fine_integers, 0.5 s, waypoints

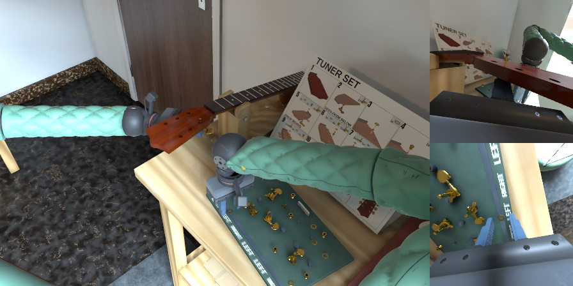R 641 -39 851, 0 0 -100, -83 56 0, 34. L 744 109 973, 6 -98 17, -100 -6 0, 0. Base. Camera 73 -295 1719, 62 33 -71, 46 -89 -1
64119,-3876,85106,14753,-27692,-14,3374,74396,10858,97308,11255,-10604,13358,0,0,0,0

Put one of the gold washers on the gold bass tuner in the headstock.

64096,-3944,84360,14771,-27687,-18,2174,74320,10829,97707,11264,-10539,13337,0,-3,-10,-12
